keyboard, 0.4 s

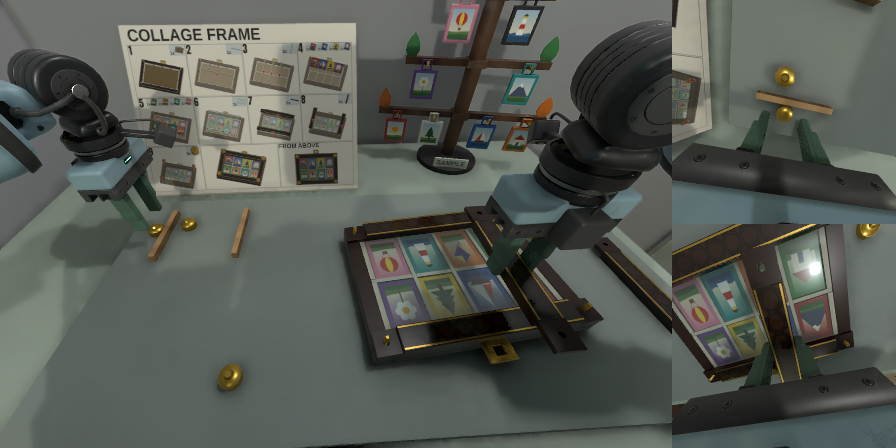R 221 273 210, 0 100 1, 100 0 8, 30. L -328 316 348, 1 100 0, 5 0 -100, 40. Base. Camera 373, 0 70 71, 100 0 0

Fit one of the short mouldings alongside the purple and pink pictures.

R> a111 w9 q3 x5
